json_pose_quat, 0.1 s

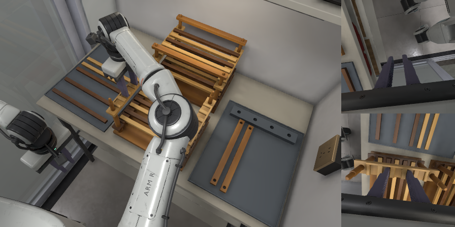R 582 -73 186, 4 -3 -100, 96 -28 5, 46. L 300 60 97, 0 0 -100, -95 32 0, 24. Base. Camera 128 -294 846, 50 8 -86, 22 -97 4
{"right": {"position": [0.582, -0.073, 0.186], "rotation": [0.025, 0.801, 0.598, 0.008], "gripper": 0.046}, "left": {"position": [0.300, 0.060, 0.097], "rotation": [0.000, -0.584, 0.812, 0.001], "gripper": 0.024}, "base": [0.000, 0.000, 0.000]}

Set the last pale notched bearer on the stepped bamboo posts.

{"right": {"rotation": [0.024, 0.800, 0.599, 0.007], "gripper": 0.061}}
